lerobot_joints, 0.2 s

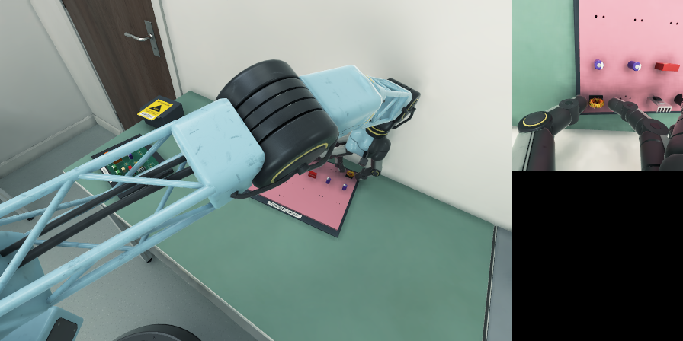R joints 57 75 22 44 -18 66 -107, 672 -676 39, 4 9 -100, 43 90 10, 32, tips 0 -29 176, 30 124 157, 0 27 178, -30 124 157. Torso joints 561. Camera 96 -399 674, 66 4 -75, 7 -100 1
{"j1.pos": 57.1, "j2.pos": 74.7, "j3.pos": 22.3, "j4.pos": 43.5, "j5.pos": -18.0, "j6.pos": 66.4, "j7.pos": -107.4, "grip.pos": 21, "thumb_x.pos": 0.0, "thumb_y.pos": -28.5, "thumb_z.pos": 176.0, "index_x.pos": 30.3, "index_y.pos": 124.3, "index_z.pos": 157.2, "middle_x.pos": 0.0, "middle_y.pos": 26.7, "middle_z.pos": 178.4, "ring_x.pos": -30.3, "ring_y.pos": 124.3, "ring_z.pos": 157.1, "t1.pos": 561.1}

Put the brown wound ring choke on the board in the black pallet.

{"j1.pos": 57.1, "j2.pos": 74.7, "j3.pos": 22.3, "j4.pos": 43.5, "j5.pos": -18.0, "j6.pos": 66.4, "j7.pos": -107.4, "grip.pos": 18, "thumb_x.pos": 0.0, "thumb_y.pos": -24.5, "thumb_z.pos": 176.0, "index_x.pos": 30.3, "index_y.pos": 123.7, "index_z.pos": 157.6, "middle_x.pos": 0.0, "middle_y.pos": 22.7, "middle_z.pos": 178.4, "ring_x.pos": -30.3, "ring_y.pos": 124.4, "ring_z.pos": 157.0, "t1.pos": 561.1}
